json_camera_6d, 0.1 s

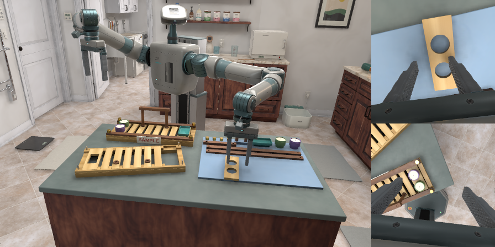R -428 -230 1285, -2 91 41, -78 -27 57, 128. L 215 156 1115, -2 91 40, -98 -9 16, 65. Base. Camera 636, 2 -91 -40
{"right": {"position": [-0.428, -0.230, 1.285], "rotation": [-0.629, 0.304, -0.715, -0.777, -0.272, 0.568], "gripper": 0.128}, "left": {"position": [0.215, 0.156, 1.115], "rotation": [-0.184, 0.395, -0.900, -0.983, -0.092, 0.160], "gripper": 0.065}, "base": [0.000, 0.000, 0.000]}

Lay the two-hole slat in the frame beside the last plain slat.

{"right": {"position": [-0.428, -0.230, 1.285], "rotation": [-0.629, 0.303, -0.716, -0.777, -0.271, 0.568], "gripper": 0.128}, "left": {"position": [0.213, 0.157, 1.116], "rotation": [-0.188, 0.394, -0.899, -0.982, -0.095, 0.164], "gripper": 0.065}, "base": [0.000, 0.000, 0.000]}
